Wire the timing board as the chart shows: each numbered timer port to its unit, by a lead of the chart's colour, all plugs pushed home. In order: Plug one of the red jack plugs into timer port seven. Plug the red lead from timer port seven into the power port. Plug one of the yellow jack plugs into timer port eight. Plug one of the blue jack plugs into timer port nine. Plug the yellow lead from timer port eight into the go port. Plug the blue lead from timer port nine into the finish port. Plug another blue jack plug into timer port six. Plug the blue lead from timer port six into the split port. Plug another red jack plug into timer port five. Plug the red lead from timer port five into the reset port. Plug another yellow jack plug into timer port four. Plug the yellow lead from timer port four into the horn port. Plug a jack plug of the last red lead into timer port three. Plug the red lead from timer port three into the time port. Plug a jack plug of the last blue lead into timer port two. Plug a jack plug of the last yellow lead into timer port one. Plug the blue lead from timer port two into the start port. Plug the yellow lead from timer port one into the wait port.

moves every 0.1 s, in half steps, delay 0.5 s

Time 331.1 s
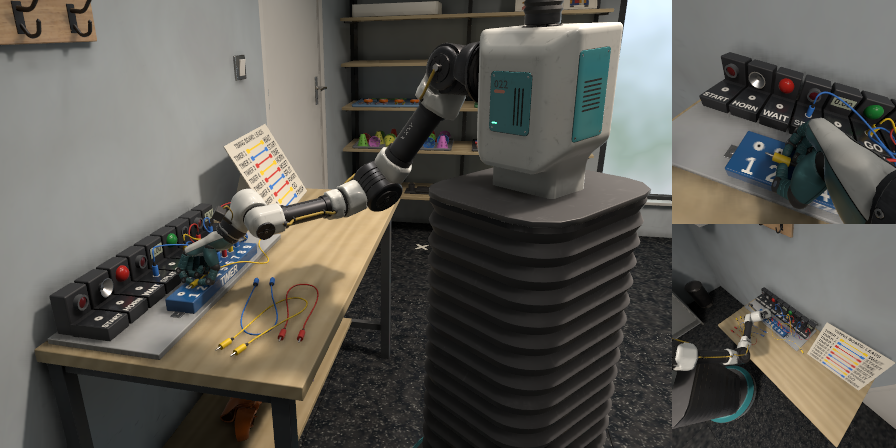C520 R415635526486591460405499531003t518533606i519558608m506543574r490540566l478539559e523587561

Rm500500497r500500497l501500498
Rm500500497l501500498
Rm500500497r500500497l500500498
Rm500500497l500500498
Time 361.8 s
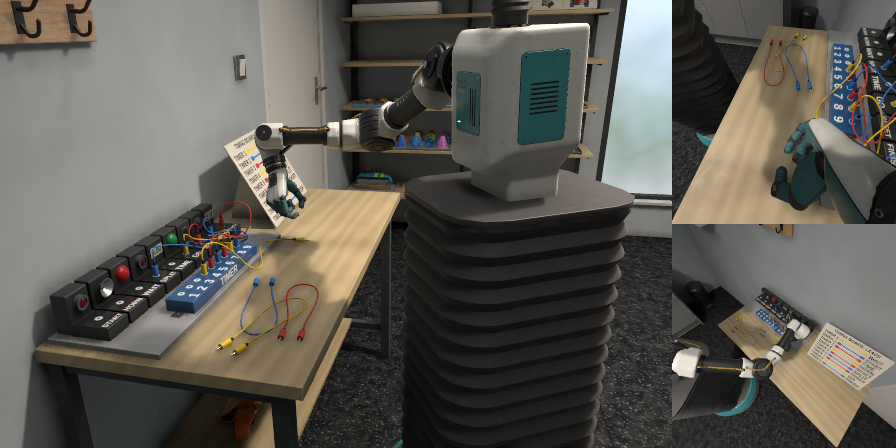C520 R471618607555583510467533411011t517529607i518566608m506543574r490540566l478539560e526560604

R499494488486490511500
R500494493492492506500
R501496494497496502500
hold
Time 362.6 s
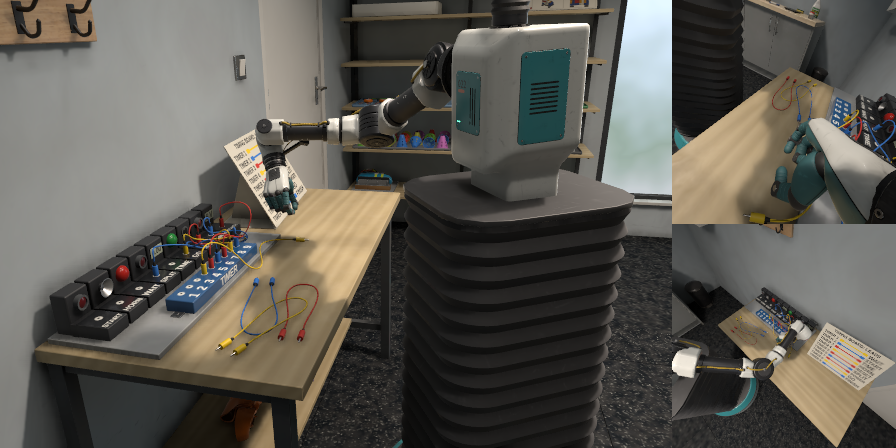C520 R468617601534594497490501401011t517529607i518566608m506543574r490540566l478539560e526558605

R503496498
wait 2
B499499501
B496494504
B491488510
R504498502498500501500 B486482515
B482476519
B480472521
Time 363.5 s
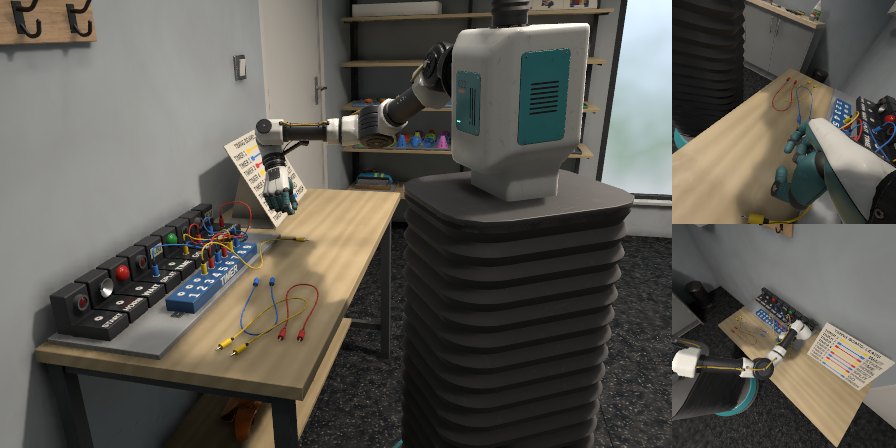C520 R468617601534594497490500401011t517529607i518566608m506543574r490540566l478539560e526558606

B478470524
B477469525
B478470525
B480472523
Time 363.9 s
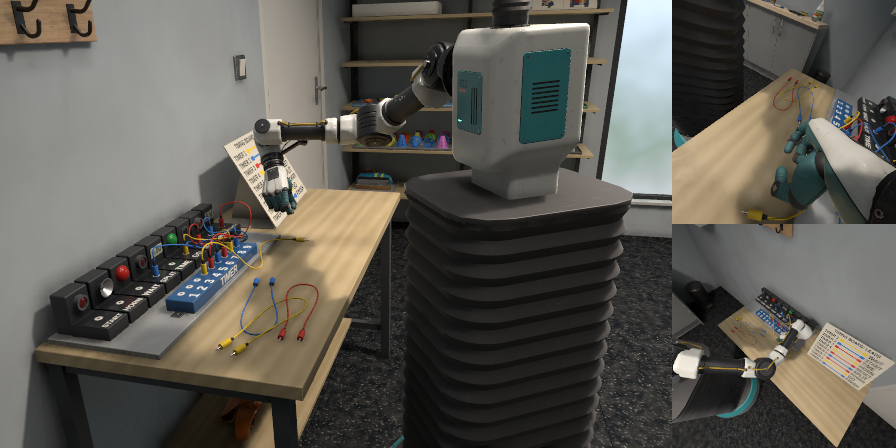C520 R467617604534594498493500400011t517529607i518566608m506543574r490540566l478539560e525558612

B482475520
B484479517
B489485512
B494491507
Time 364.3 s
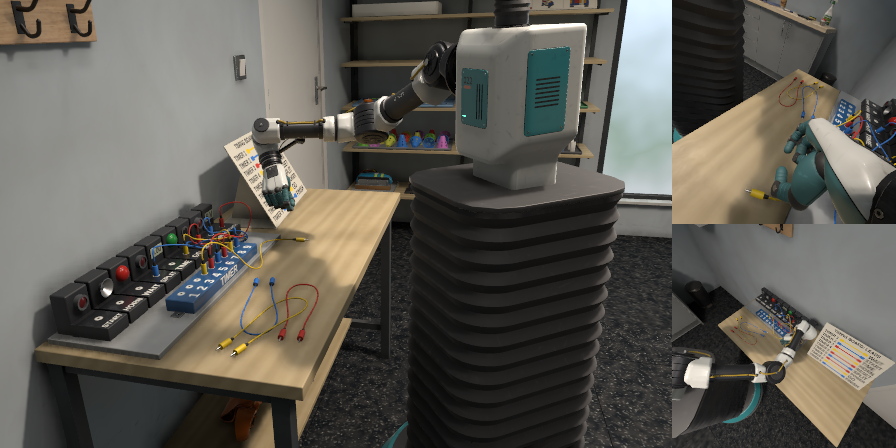C520 R465617611534594500500500400011t517529607i518566608m506543574r490540566l478539560e522558623

hold
hold
hold
hold
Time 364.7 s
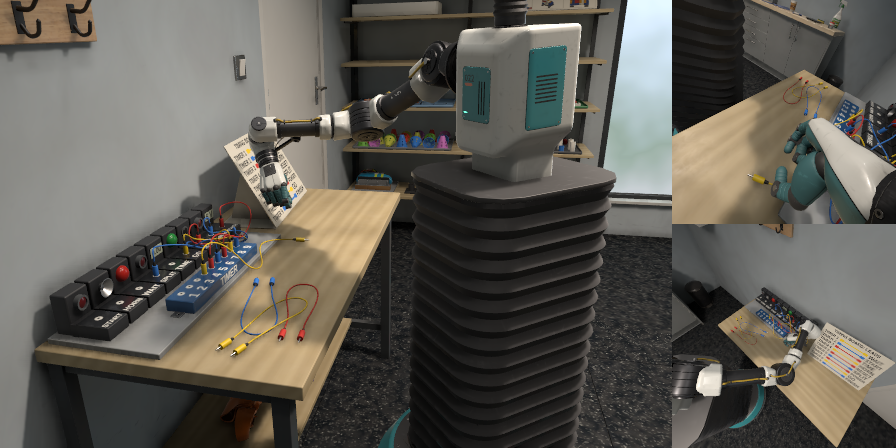C520 R463617617533594502506500400011t517529607i518566608m506543574r490540566l478539560e520558631

hold
R507498502500498497500
R512498503501496494500
R515508503501496494500
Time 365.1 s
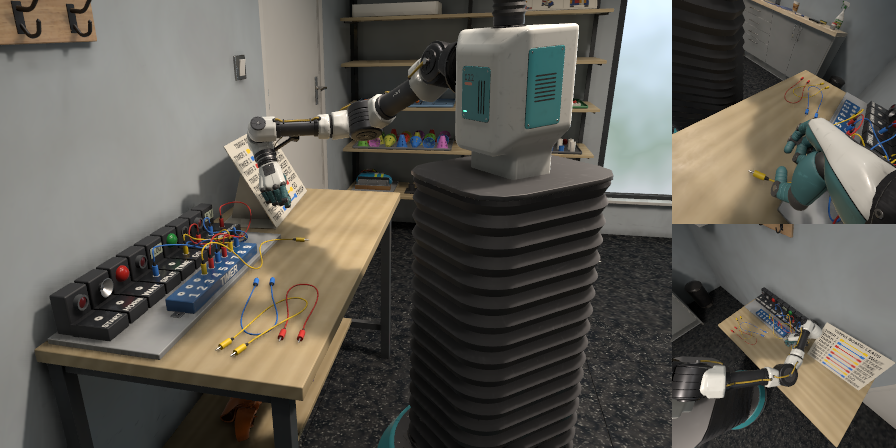C520 R463617617533594502507500400011t517529607i518566608m506543574r490540566l478539560e520558632

R512520503500496497500
R506532501
R499540498500502503500
R495540496499504506500
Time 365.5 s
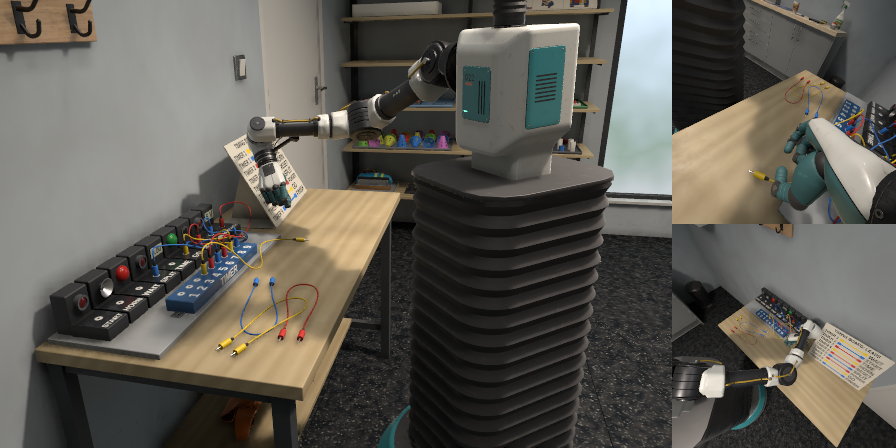C520 R463617617534594503507500400011t517529607i518566608m506543574r490540566l478539560e519559631

R492532496500506507500
R495522496
R499514498
R502506496
